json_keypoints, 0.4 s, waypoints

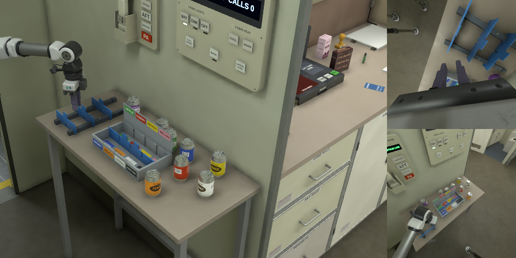R 605 87 137, 0 0 -100, 68 73 0, 22. Base. Camera 5 -1488 1152, 49 67 -56, 82 -57 4
{"arm": {"points": [604.6, 87.3, 256.9, 590.6, 71.6, 136.8, 619.5, 102.3, 136.9]}, "base": [0.0, 0.0, 0.000]}

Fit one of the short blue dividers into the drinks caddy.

{"arm": {"points": [581.7, 152.2, 230.8, 562.2, 144.8, 110.8, 601.7, 159.7, 110.9]}, "base": [0.1, -0.2, 0.000]}
